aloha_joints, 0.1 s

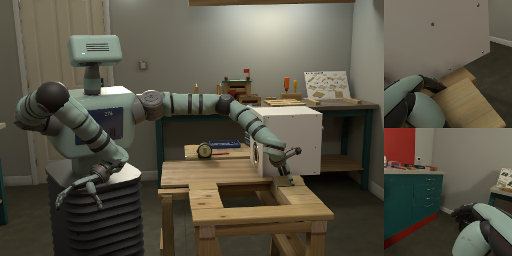R joints 119 28 -122 119 -137 126 2, 432 -187 890, 58 -33 -75, -29 -94 19, 81, tips 13 -19 99, 18 97 99, 3 98 101. L joints 70 80 -91 66 -137 97 -41, 457 657 806, 26 33 -91, 86 -50 7, 81, tips 13 7 104, 18 -91 102, 4 -96 102. Torso joints 197. Base. Camera 1514 -483 1337, -83 53 -20, 54 84 -3
[1.223, 1.402, -1.583, 1.158, -2.398, 1.691, -0.717, 1.00, 0.013, 0.007, 0.104, 0.018, -0.091, 0.102, 0.004, -0.096, 0.102, 2.079, 0.482, -2.136, 2.069, -2.396, 2.204, 0.035, 1.00, 0.013, -0.019, 0.099, 0.018, 0.097, 0.099, 0.003, 0.098, 0.101, 0.197, 0.000, 0.000, 0.000]

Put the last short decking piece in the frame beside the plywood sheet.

[1.232, 1.376, -1.585, 1.133, -2.400, 1.699, -0.723, 1.00, 0.012, 0.008, 0.104, 0.018, -0.091, 0.103, 0.004, -0.095, 0.102, 2.079, 0.482, -2.135, 2.068, -2.396, 2.205, 0.034, 1.00, 0.012, -0.019, 0.099, 0.018, 0.097, 0.099, 0.003, 0.099, 0.101, 0.197, 0.000, 0.000, 0.000]
